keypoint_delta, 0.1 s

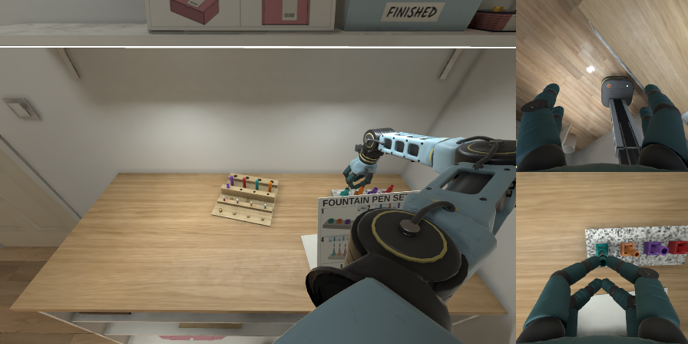R 376 548 558, 0 99 14, 100 0 -2, 5, tips 19 -9 131, 19 12 131, -19 5 130, -19 -7 130. L -477 295 80, 0 100 0, 70 0 72, 112, tips 19 66 131, 19 -66 131, -19 -66 131, -19 66 131. Base. Head -46 41. Camera 682, 0 66 75, 100 0 0

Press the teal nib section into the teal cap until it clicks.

R498501500506500501496500501t500508497i500488495m500491496r500510495 L500500500500500501500500501 B500500500 E500500
